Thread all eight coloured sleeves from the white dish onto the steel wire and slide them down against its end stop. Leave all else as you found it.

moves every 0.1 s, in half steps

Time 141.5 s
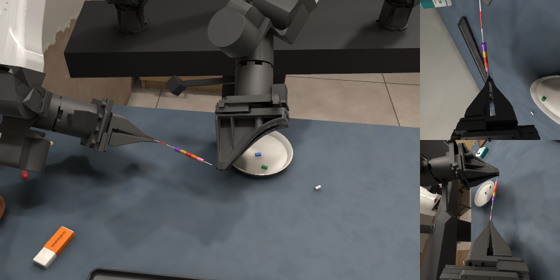C544 R477613368587548513473567431000 L503611351496558418530579554005

hold
R498502501504502502500 L492476496498496514500
R498502501506502501500 L486476498501496520500
L484476500501496520500
hold
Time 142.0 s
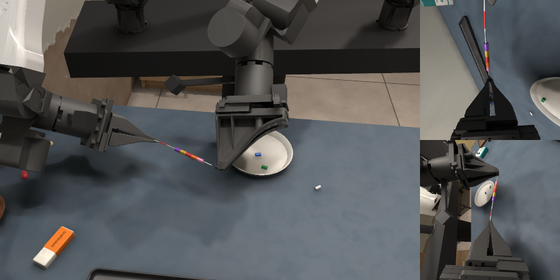C544 R477613368587548513473567431000 L503611351496558418527579555005

R498502501503500500500
L487478500500500513500
hold
hold
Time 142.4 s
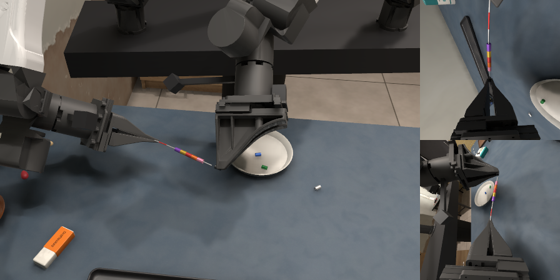C544 R477613368587548513473567431000 L503611351495558419524580555005

L493478498499500508500
L495478497498498507500
hold
L495478497
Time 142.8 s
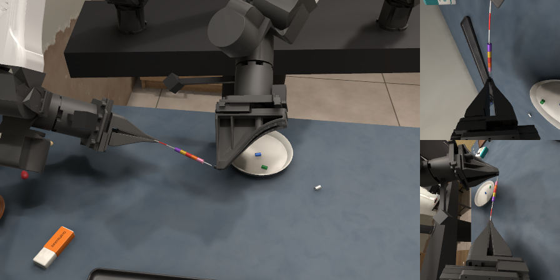C544 R477613368587548513473567431000 L503611351495558419524580556005

hold
L495478497497498505500
L495478497
hold
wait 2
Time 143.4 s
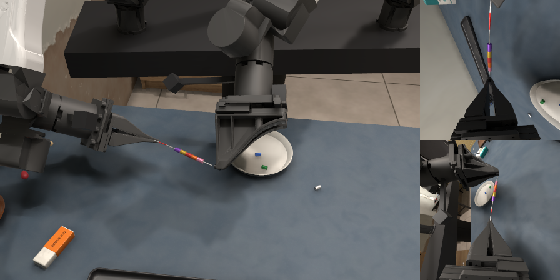C544 R477613368587548513473567431000 L502611351495558419524580556005

L493478498498500507500
L487480500499502508500
L484480503502504512500
L479482506503506513500
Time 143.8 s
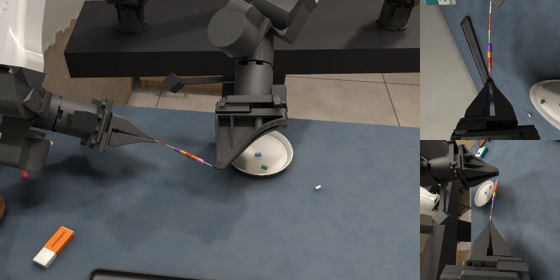C544 R477613368587548513473567431000 L502611351495558419524580556005

L476482509504508512500
L475482510506510513500
L478482507
hold
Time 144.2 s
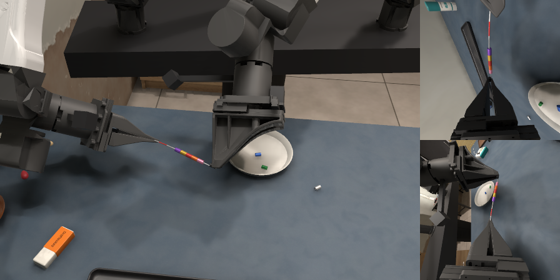C544 R477613368587548513473567431000 L501611352491560420524579557005

hold
hold
hold
hold
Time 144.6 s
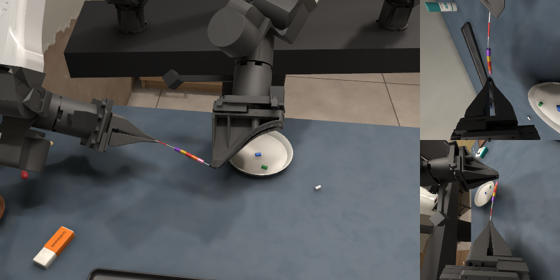C544 R477613368587548513473567431000 L501611352491560420524579557005

hold
hold
hold
hold
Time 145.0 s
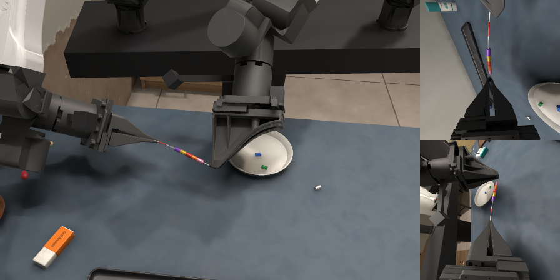C544 R477613368587548513473567431000 L501611352491560420524579557005

hold
hold
hold
hold
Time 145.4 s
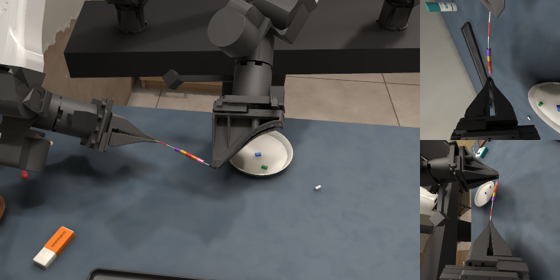C544 R477613368587548513473567431000 L501611352491560420523579557005

hold
hold
hold
hold
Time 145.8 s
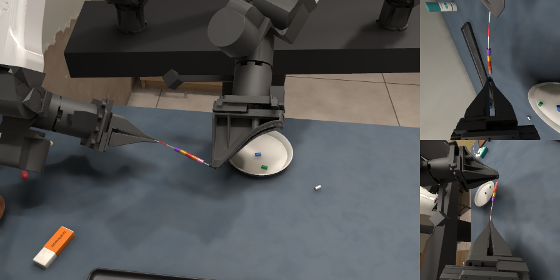C544 R477613368587548513473567431000 L501611352491560420523579557005

hold
L490480500498500507500
L495478497497498505500
L501478494495496504500
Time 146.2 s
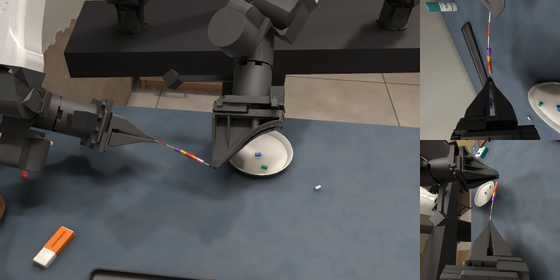C544 R477613368587548513473567431000 L501611352491560420524579557005

L505476491494494502500
L508474488493492501500
L512474486490490500500
hold
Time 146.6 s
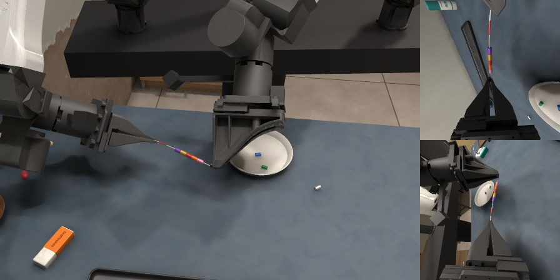C544 R477613368587548513473567431000 L501611352493559420523579556005

L510474487
hold
L504476492
L501476494495496504500
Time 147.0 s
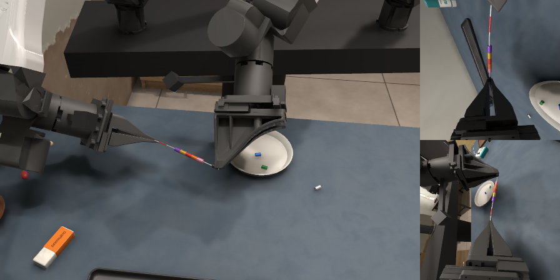C544 R477613368587548513473567431000 L502611351494559419523580556005

L496478495
L496478495497498505500
hold
hold
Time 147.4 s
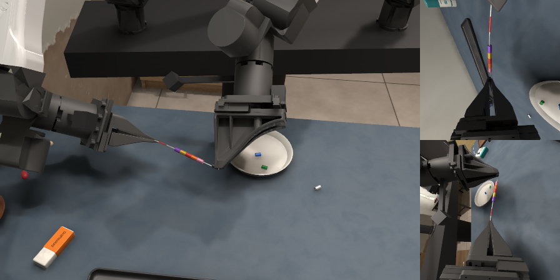C544 R477613368587548513473567431000 L502611351494559419523580556005

hold
hold
hold
hold
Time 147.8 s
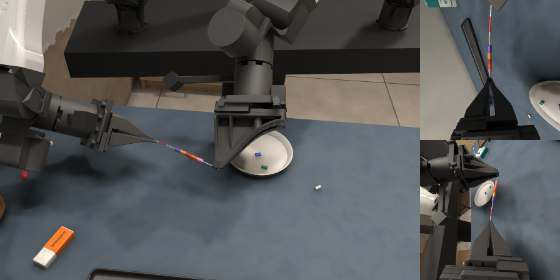C544 R477613368587548513473567431000 L502611351494559419523580556005

hold
hold
hold
R500500503498498501500 L498480497496502501500
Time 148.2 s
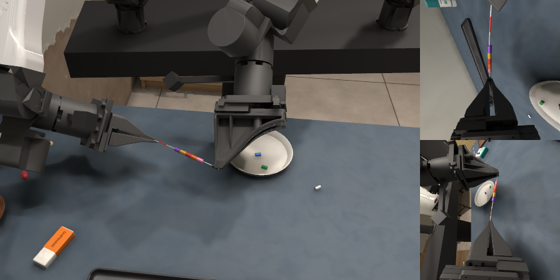C544 R477613368587548513473567431000 L502611351494559419523580556005

R501498504494496499500 L498482497496504495500
R501500504497498500500
R500500503500498500500 L498482497496502498500
hold
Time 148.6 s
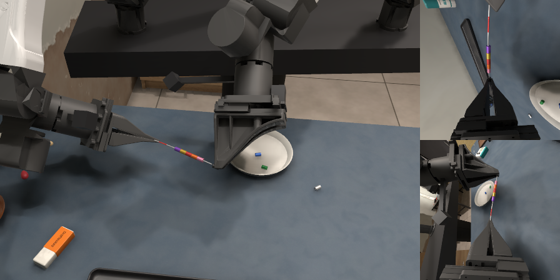C544 R477613368587548513473567430000 L502611351494559419525579556005

hold
hold
hold
hold
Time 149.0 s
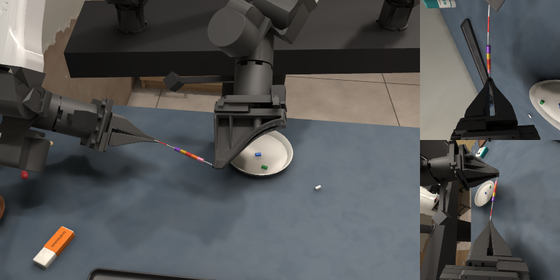C544 R477613368587548513473567431000 L502611351494559419525579556005

hold
hold
hold
hold
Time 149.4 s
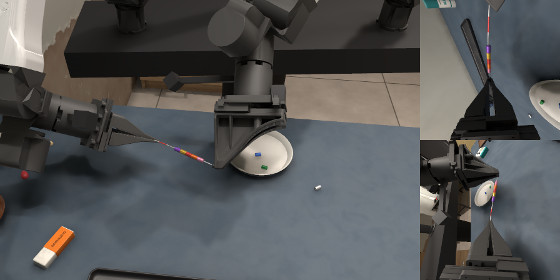C544 R477613368587548513473567431000 L502611351494559419525579556005

R498502501504502502500 L496478495495498504500
R500502500506502501500 L496478495496496508500
L496478495497496505500
L498478494495498504500
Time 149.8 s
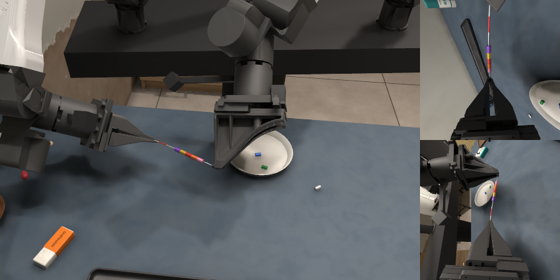C544 R477613368587548513473567431000 L502611352494559419524579556005

R498502501503500500500
hold
hold
hold
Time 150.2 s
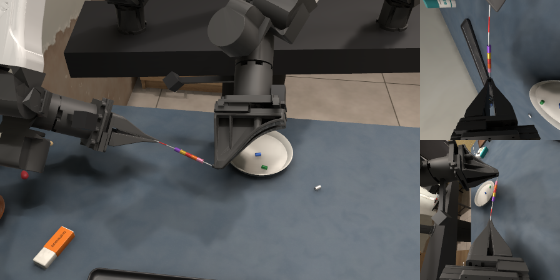C544 R477613368587548513473567431000 L502611351494559419524579556005

hold
hold
hold
L493480498498500504500
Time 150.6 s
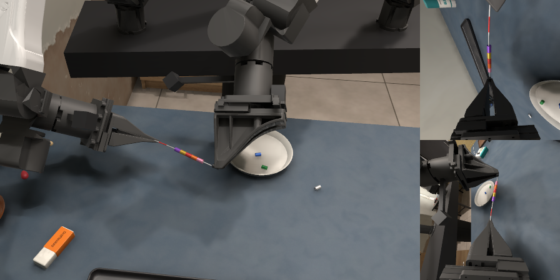C544 R477613368587548513473567431000 L502611351494559419524579556005

L490482500499502506500
L487482503501504507500
L484482505502506509500
L481484508503508510500
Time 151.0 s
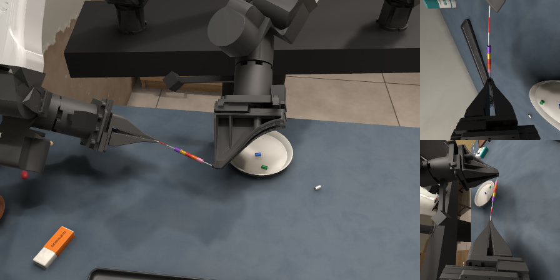C544 R477613368587548513473567431000 L501611352493559419524579556005

L479484509503510510500
L481484508
hold
L487482506501506507500
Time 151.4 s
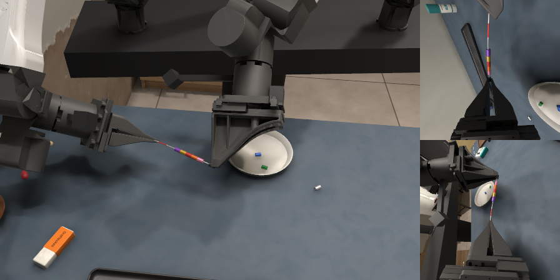C544 R477613368587548513473567431000 L500611352490560421525579556005

hold
L487482503
L483478504499508506500
L478476505497510505500
L474474506495512504500
L471472505495514504500
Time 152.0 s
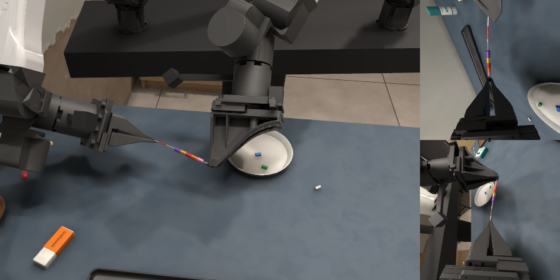C544 R477613368587548513473567431000 L500611353489560421525578557005

L469472507494514505500
L469470507494514505500
L467470506495514507500
L468470508495514507500
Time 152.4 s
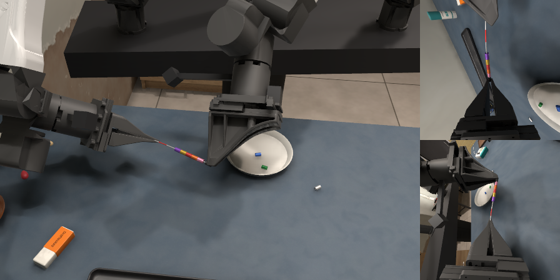C544 R477613368587548513473567431000 L498611354487560421528578556005

L469470507
L468470505493512508500
L468468505493512508500
L468468505493514508500
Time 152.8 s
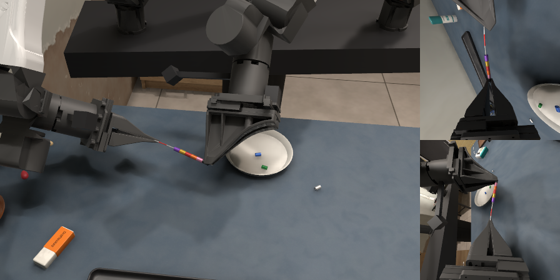C544 R477613368587548513473567431000 L497611354485561422529578555005

L469470507
L471470505494512505500
hold
L475472504495510507500
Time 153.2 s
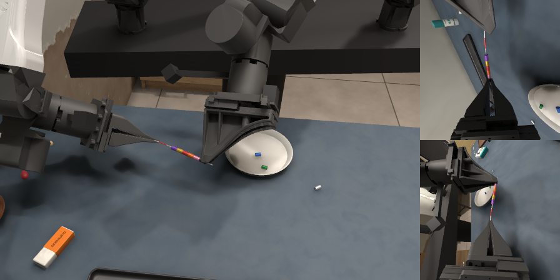C544 R477613368587548513473567431000 L496611355484560422531578554005

hold
hold
hold
hold
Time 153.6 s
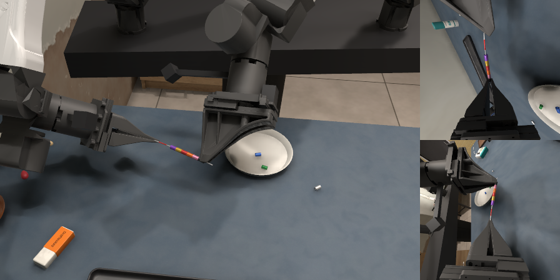C544 R477613368587548513473567431000 L496611355483560422531578554005

hold
hold
hold
hold
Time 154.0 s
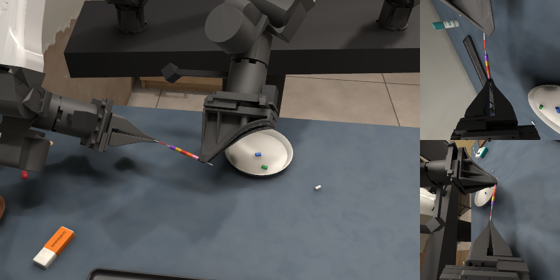C544 R477613368587548513473567431000 L496611355483560422531578554005

hold
hold
hold
hold
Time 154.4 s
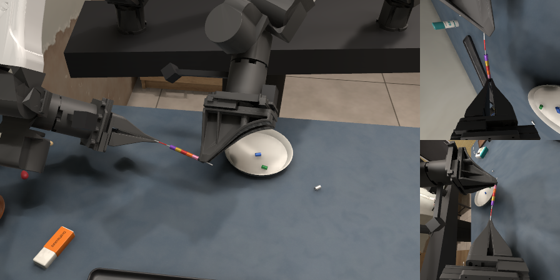C544 R477613368587548513473567431000 L496611355483560422531578554005

hold
hold
hold
hold
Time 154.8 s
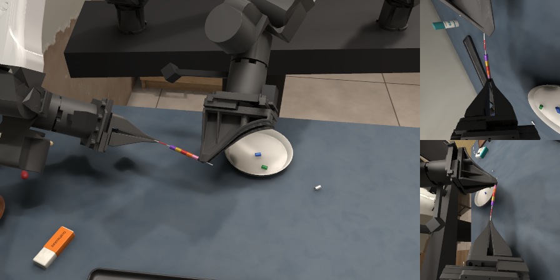C544 R477613368587548513473567431000 L496611355483560422531578554005

hold
hold
hold
hold
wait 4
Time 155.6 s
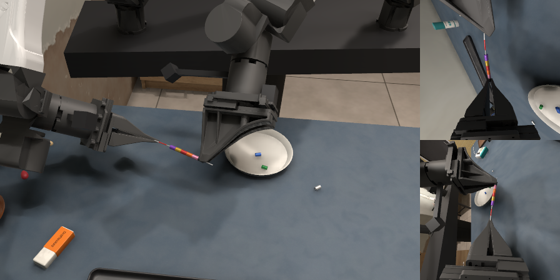C544 R477613368587548513473567431000 L496611355483560422531578554005

hold
hold
hold
L480472501
